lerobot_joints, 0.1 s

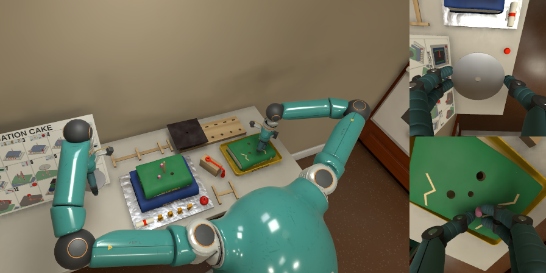R joints 137 95 -109 130 101 -75 116, 402 -280 68, 1 -1 -100, 54 -84 1, 8, tips 0 -12 145, 12 13 146, -12 12 146. L joints 126 104 -75 98 -71 109 -160, 441 437 237, 0 1 -100, -100 9 0, 78, tips 0 50 146, 12 -46 147, -12 -46 147. Torso joints 367. Base. Camera -171 463 1133, 52 -39 -76, -48 -87 11
{"right_j1.pos": 137.2, "right_j2.pos": 95.1, "right_j3.pos": -109.3, "right_j4.pos": 130.4, "right_j5.pos": 100.8, "right_j6.pos": -74.6, "right_j7.pos": 116.1, "right_grip.pos": 6, "right_thumb_x.pos": 0.0, "right_thumb_y.pos": -12.3, "right_thumb_z.pos": 144.5, "right_index_x.pos": 11.5, "right_index_y.pos": 13.0, "right_index_z.pos": 146.2, "right_middle_x.pos": -11.5, "right_middle_y.pos": 11.9, "right_middle_z.pos": 145.5, "left_j1.pos": 126.3, "left_j2.pos": 104.3, "left_j3.pos": -74.8, "left_j4.pos": 98.1, "left_j5.pos": -71.0, "left_j6.pos": 108.6, "left_j7.pos": -159.9, "left_grip.pos": 62, "left_thumb_x.pos": 0.0, "left_thumb_y.pos": 49.6, "left_thumb_z.pos": 145.6, "left_index_x.pos": 11.5, "left_index_y.pos": -45.5, "left_index_z.pos": 146.9, "left_middle_x.pos": -11.5, "left_middle_y.pos": -45.9, "left_middle_z.pos": 146.9, "t1.pos": 367.5, "forward.pos": 0.0, "left.pos": 0.0, "turn_left.pos": 0.0}

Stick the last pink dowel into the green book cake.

{"right_j1.pos": 137.0, "right_j2.pos": 95.0, "right_j3.pos": -109.5, "right_j4.pos": 130.5, "right_j5.pos": 100.6, "right_j6.pos": -74.6, "right_j7.pos": 116.1, "right_grip.pos": 2, "right_thumb_x.pos": 0.0, "right_thumb_y.pos": -10.9, "right_thumb_z.pos": 144.2, "right_index_x.pos": 11.5, "right_index_y.pos": 10.2, "right_index_z.pos": 145.6, "right_middle_x.pos": -11.5, "right_middle_y.pos": 10.5, "right_middle_z.pos": 145.7, "left_j1.pos": 126.3, "left_j2.pos": 104.3, "left_j3.pos": -74.8, "left_j4.pos": 98.1, "left_j5.pos": -71.0, "left_j6.pos": 108.7, "left_j7.pos": -159.9, "left_grip.pos": 50, "left_thumb_x.pos": 0.0, "left_thumb_y.pos": 46.6, "left_thumb_z.pos": 145.6, "left_index_x.pos": 11.5, "left_index_y.pos": -43.0, "left_index_z.pos": 146.9, "left_middle_x.pos": -11.5, "left_middle_y.pos": -43.8, "left_middle_z.pos": 146.9, "t1.pos": 367.4, "forward.pos": 0.0, "left.pos": 0.0, "turn_left.pos": 0.0}
